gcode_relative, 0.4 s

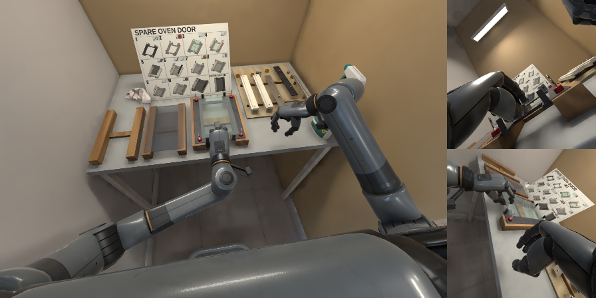R 498 -280 65, 0 0 -100, 71 70 0, 26, tips 17 26 123, 25 68 125, 6 68 125, -13 40 66. L 551 -59 26, 82 0 -57, -57 0 -82, 4, tips 17 -37 123, 24 -57 123, 6 -58 122, -14 -43 56. Base. Camera 121 -10 535, 57 -8 -82, -14 -99 0

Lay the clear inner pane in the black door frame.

T1 G91 G1 X0.0 Y0.0 Z0.0 A0.0 B0.0 C0.0 S25.7
T2 G91 G1 X-1.7 Y-0.3 Z-12.9 A0.0 B0.0 C0.0 S0.0
T2 M100 (thumb) -0.1 2.2 0.7
T2 M100 (index) 0.0 -1.3 0.4
T2 M100 (middle) 0.0 -1.5 0.6
